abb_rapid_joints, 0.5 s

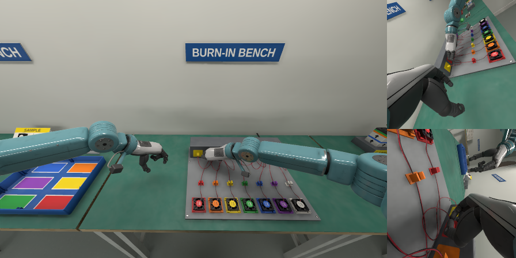R joints 84 38 -97 92 71 -21 -40, 597 -81 30, 58 6 -81, 1 100 8, 0, tips 19 39 105, 19 55 106, 6 43 74. L joints 94 54 -94 113 80 -45 5, 497 147 98, 2 -3 -100, -57 82 -4, 34, tips 15 -13 124, 15 -81 125, 6 -44 74. Torso joints 256. Base. Head 0 37. Camera 175 0 517, 80 0 -60, 0 -100 0
T_ROB_R: MoveAbsJ [83.9,37.8,-97.1,91.5,71.2,-20.9,-40.3], vmax, fine, tool0;
T_ROB_R: g_MoveTo 0.0;
T_ROB_R: Set_thumb [18.9,39.0,104.9];
T_ROB_R: Set_index [18.9,55.1,106.5];
T_ROB_R: Set_middle [6.0,43.1,74.4];
T_ROB_L: MoveAbsJ [93.8,54.2,-93.7,112.5,80.3,-44.5,5.1], vmax, fine, tool0;
T_ROB_L: g_MoveTo 33.9;
T_ROB_L: Set_thumb [15.3,-13.3,124.2];
T_ROB_L: Set_index [15.3,-80.6,125.5];
T_ROB_L: Set_middle [5.9,-43.8,74.1];
Set_torso [256.2];
Set_base [0.0,0.0,0.0];
Set_head [0.1,36.8];

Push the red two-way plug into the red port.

T_ROB_R: MoveAbsJ [85.0,36.0,-98.0,86.2,80.8,-19.7,-49.4], vmax, fine, tool0;
T_ROB_R: g_MoveTo 0.9;
T_ROB_R: Set_thumb [16.2,35.2,108.1];
T_ROB_R: Set_index [18.2,58.6,109.2];
T_ROB_R: Set_middle [5.9,43.1,74.7];
T_ROB_L: MoveAbsJ [93.6,53.8,-93.7,111.8,80.8,-44.5,4.6], vmax, fine, tool0;
T_ROB_L: g_MoveTo 33.4;
T_ROB_L: Set_thumb [15.0,-14.0,124.4];
T_ROB_L: Set_index [15.3,-80.4,125.3];
T_ROB_L: Set_middle [5.8,-43.7,73.6];
Set_base [-0.2,0.0,0.0];
